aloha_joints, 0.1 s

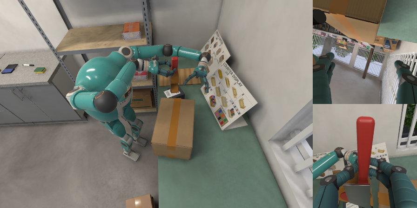R joints 123 39 -76 121 -141 73 13, 451 142 426, 81 52 -28, 50 -86 -14, 16, tips 0 -20 145, 12 15 146, -12 12 145. L joints 71 60 -45 61 -33 76 26, 585 191 284, 7 -96 -29, 96 14 -24, 126, tips 0 75 146, 12 -74 147, -12 -74 147. Torso joints 476. Base. Camera 738 -532 1015, -34 53 -78, 89 45 -9
[1.245, 1.045, -0.780, 1.061, -0.574, 1.335, 0.459, 1.00, 0.000, 0.075, 0.146, 0.012, -0.074, 0.147, -0.012, -0.074, 0.147, 2.139, 0.677, -1.324, 2.105, -2.453, 1.267, 0.226, 0.13, 0.000, -0.020, 0.145, 0.012, 0.015, 0.146, -0.012, 0.012, 0.145, 0.476, 0.000, 0.000, 0.000]

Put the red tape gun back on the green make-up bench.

[1.111, 1.088, -0.692, 1.211, -0.402, 1.347, 0.510, 1.00, 0.000, 0.075, 0.146, 0.012, -0.074, 0.147, -0.012, -0.074, 0.147, 2.033, 0.948, -1.265, 2.170, -2.357, 0.890, 0.016, 0.01, 0.000, 0.005, 0.134, 0.012, -0.005, 0.137, -0.012, -0.003, 0.138, 0.476, 0.000, 0.000, 0.000]
